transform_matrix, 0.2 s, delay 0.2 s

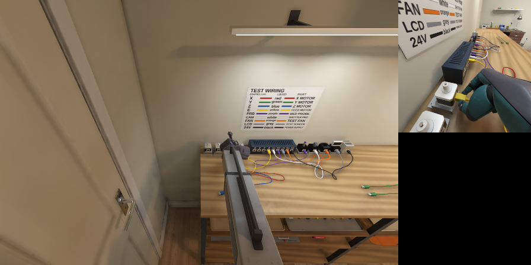R 710 -343 893, 54 -17 -82, -37 -93 -6, 0, tips 13 38 120, 16 63 122, 7 32 70, -8 29 64, -17 31 57. Base. Camera 32 145 1704, 74 -23 -63, -30 -95 0
matrix: 0.750 -0.374 0.545 0.710 -0.337 -0.926 -0.171 -0.343 0.568 -0.056 -0.821 0.893; gripper: 0.000; thumb: 0.013 0.038 0.120; index: 0.016 0.063 0.122; middle: 0.007 0.032 0.070; ring: -0.008 0.029 0.064; little: -0.017 0.031 0.057
base: 0.000 0.000 0.000

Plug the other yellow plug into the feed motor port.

matrix: 0.750 -0.367 0.550 0.718 -0.332 -0.928 -0.166 -0.343 0.572 -0.058 -0.818 0.892; thumb: 0.019 0.061 0.109; index: 0.021 0.033 0.111; middle: 0.007 0.032 0.071; ring: -0.008 0.029 0.063; little: -0.016 0.031 0.057
